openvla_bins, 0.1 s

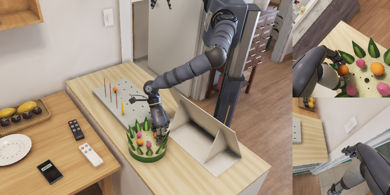R 101 -596 1633, -1 80 60, -100 -5 4, 96, tips 15 -12 123, 21 106 124, 4 106 125, -13 107 122, -28 104 102. L 50 174 1174, -1 80 60, -41 -55 73, 27, tips 15 -25 124, 23 -67 125, 6 -68 126, -10 -41 62, -21 -40 56. Base. Camera 959, 2 -80 -60

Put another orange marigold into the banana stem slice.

128 128 128 128 128 128 255 128 128 128 128 128 128 128 128 128 128 128 128 128 128 128 128 128 128 128 128 128 33 128 128 128 128 128 128 128 128 128 128 128 128 128 128 128 128 128 128
